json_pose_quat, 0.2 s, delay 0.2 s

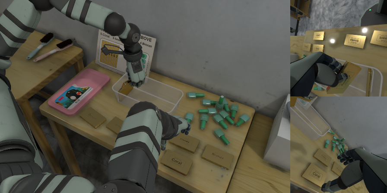R 485 -205 160, 3 0 -100, 95 30 3, 72, tips 13 -3 104, 18 82 105, 3 82 105, -11 82 102. L 510 87 156, 10 50 -86, 5 86 50, 6, tips 13 -29 104, 18 -48 105, 3 -48 106, -10 -47 102. Base. Camera 180 -550 795, 37 60 -71, 85 -53 -1
{"right": {"position": [0.485, -0.205, 0.160], "rotation": [0.013, 0.592, 0.806, 0.010], "gripper": 0.072, "thumb": [0.013, -0.003, 0.104], "index": [0.018, 0.082, 0.105], "middle": [0.003, 0.082, 0.105], "ring": [-0.011, 0.082, 0.102]}, "left": {"position": [0.510, 0.087, 0.156], "rotation": [0.041, 0.035, 0.964, 0.260], "gripper": 0.006, "thumb": [0.013, -0.029, 0.104], "index": [0.018, -0.048, 0.105], "middle": [0.003, -0.048, 0.106], "ring": [-0.010, -0.047, 0.102]}, "base": [0.000, 0.000, 0.000]}

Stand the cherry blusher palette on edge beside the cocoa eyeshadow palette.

{"right": {"position": [0.485, -0.204, 0.160], "rotation": [0.013, 0.593, 0.805, 0.011], "gripper": 0.073, "thumb": [0.013, -0.004, 0.104]}, "left": {"position": [0.524, 0.110, 0.153], "rotation": [-0.018, -0.099, 0.967, 0.236], "gripper": 0.000, "thumb": [0.014, -0.050, 0.095], "index": [0.017, -0.035, 0.100], "middle": [0.004, -0.042, 0.103], "ring": [-0.010, -0.045, 0.101]}}
